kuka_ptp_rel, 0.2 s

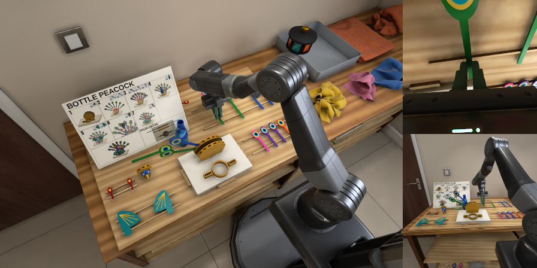R joints -19 54 64 2 79 19, 595 119 59, -30 -7 -95, -1 -100 8, 9. Torso joints 377. Base. Camera 62 513 944, 46 -27 -85, -48 -88 2

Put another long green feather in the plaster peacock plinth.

PTP_REL {A1 -6.70, A2 -5.55, A3 6.30, A4 -12.03, A5 -3.50, A6 12.34}
GRIP(0.0)
